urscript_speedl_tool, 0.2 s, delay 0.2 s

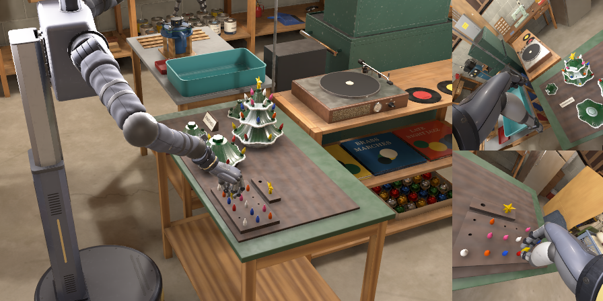R 12 1149 1626, 7 100 2, 100 -7 -6, 3, tips 15 38 124, 24 55 126, 6 57 125, -10 41 57, -21 41 52. L -147 729 2263, 0 100 0, -94 0 -35, 96, tips 15 12 123, 21 -106 124, 4 -106 125, -13 -107 122, -28 -104 102. Base. Camera 2037, 0 52 86, 100 1 0

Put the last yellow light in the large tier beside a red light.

speedl(in_tool([0.217, -0.090, -0.023, -0.21, 0.20, -0.60]), a=5) # right
rq_move(255) # right
set_thumb([0.000, 0.000, 0.000]) # right
set_index([0.000, 0.000, 0.000]) # right
set_middle([0.000, 0.000, 0.000]) # right
set_ring([0.000, 0.000, 0.000]) # right
set_little([0.000, 0.000, 0.000]) # right
speedl(in_tool([0.000, 0.000, 0.000, 0.00, 0.00, 0.00]), a=5) # left
rq_move(0) # left
set_thumb([0.000, 0.000, 0.000]) # left
set_index([0.000, 0.000, 0.000]) # left
set_middle([0.000, 0.000, 0.000]) # left
set_ring([0.000, 0.000, 0.000]) # left
set_little([0.000, 0.000, 0.000]) # left
set_base([0.000, 0.000, 0.00])
